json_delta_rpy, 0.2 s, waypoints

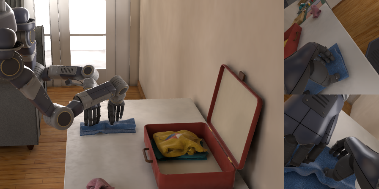R 468 135 21, -5 -4 -100, 3 100 -4, 41, tips 15 20 124, 21 76 125, 4 76 125, -12 73 121, -27 75 109. L 357 130 20, -5 -11 -99, -4 99 -11, 38, tips 15 -20 124, 21 -73 125, 4 -75 125, -13 -72 122, -28 -75 109. Base. Camera 349 -1740 858, 13 93 -35, 99 -13 2

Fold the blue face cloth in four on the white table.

{"right": {"position": {"x": -0.5, "y": -2.8, "z": -1.6}, "rotation": {"roll": -0.1, "pitch": 0.1, "yaw": 0.0}, "grip": 0.47, "thumb": {"thumb_x": 0.0, "thumb_y": 1.0, "thumb_z": 0.0}, "index": {"index_x": 0.0, "index_y": 5.0, "index_z": 0.0}, "middle": {"middle_x": -0.1, "middle_y": 3.4, "middle_z": 0.5}, "ring": {"ring_x": 0.0, "ring_y": -1.0, "ring_z": 0.0}, "little": {"little_x": 0.0, "little_y": -1.0, "little_z": 0.0}}, "left": {"position": {"x": 0.0, "y": -0.5, "z": -3.5}, "rotation": {"roll": 0.4, "pitch": 0.2, "yaw": 0.0}, "grip": 0.58, "thumb": {"thumb_x": 0.0, "thumb_y": 14.0, "thumb_z": 0.0}, "index": {"index_x": 0.0, "index_y": -5.0, "index_z": 0.0}, "middle": {"middle_x": 1.0, "middle_y": -5.0, "middle_z": 0.0}, "ring": {"ring_x": 0.0, "ring_y": -4.0, "ring_z": 0.0}, "little": {"little_x": 0.0, "little_y": -4.0, "little_z": 0.0}}, "base": {"forward": -0.1, "left": 0.2, "turn_left": 0.0}}
